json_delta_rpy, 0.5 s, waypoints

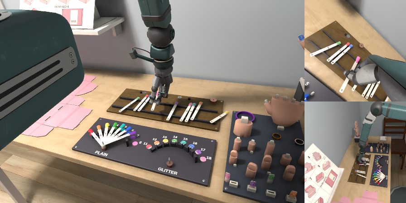R 508 -40 860, -55 2 -83, 83 -4 -55, 0, tips 43 46 119, 20 45 120, 5 40 64. Base. Camera -45 -256 1273, 76 33 -56, 34 -93 -9

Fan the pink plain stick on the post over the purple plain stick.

{"arm": {"position": {"x": -52.3, "y": 14.2, "z": 1.6}, "rotation": {"roll": 1.4, "pitch": -0.6, "yaw": -20.8}, "thumb": {"thumb_x": -0.9, "thumb_y": 1.0, "thumb_z": -0.1}, "index": {"index_x": 0.2, "index_y": 0.3, "index_z": -0.2}, "middle": {"middle_x": 0.0, "middle_y": 0.1, "middle_z": 0.0}}}
